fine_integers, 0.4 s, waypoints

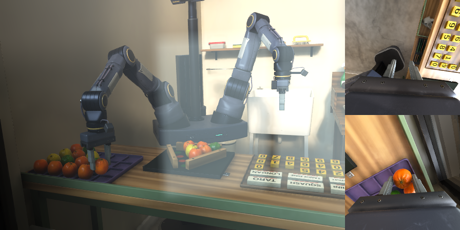R 538 -495 68, 0 0 -100, 56 -83 0, 51. L 375 281 183, 0 0 -100, 88 -47 0, 36. Base. Camera 1615 -421 443, -97 17 -20, 18 98 -5
53755,-49535,6819,29986,9251,18,5093,37456,28080,18273,-26922,-16131,45,3617,0,0,0

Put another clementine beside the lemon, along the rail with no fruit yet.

51493,-40980,10713,28263,13747,-9,4729,37438,28129,18266,-26929,-16135,51,3617,0,0,0
